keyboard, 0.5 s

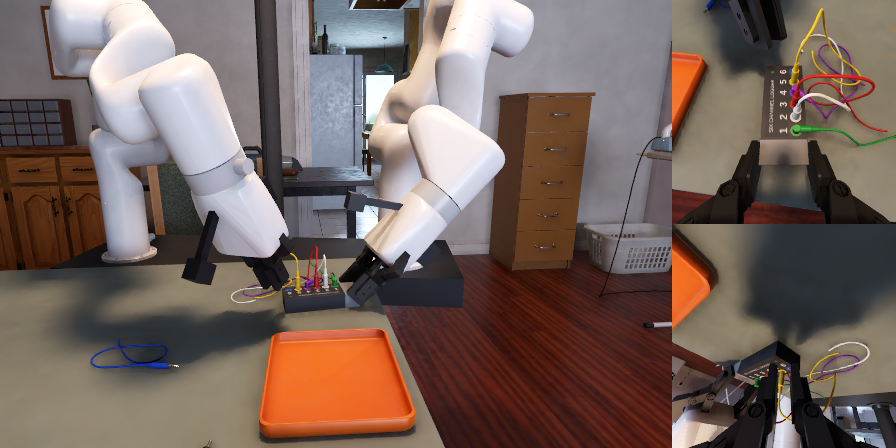R -93 207 580, 30 90 32, -84 10 53, 12. L 33 243 629, -69 71 -15, -20 0 98, 44. Camera 1074, 0 24 97, 100 1 0

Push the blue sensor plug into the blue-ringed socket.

R> a46 r5 s48 k26 q32 l26 z5 L> x10
